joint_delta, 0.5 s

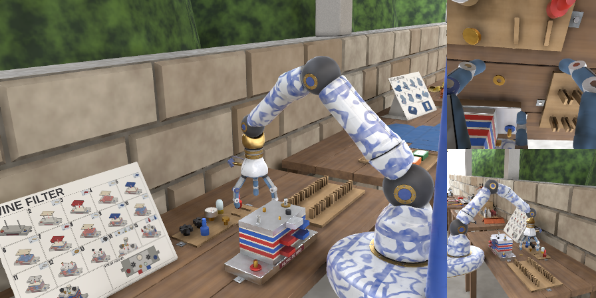R joints -10 34 -21 96 15 52 99, 546 -46 78, 0 -1 -100, -43 -90 0, 117, tips 0 -65 146, 58 33 147, -58 33 147. Torso joints 481. Base. Camera -229 998 630, 63 -73 -28, -77 -64 -5

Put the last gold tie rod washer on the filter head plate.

R490466534549470476397464t500512500i481489500m521488499 B500500500
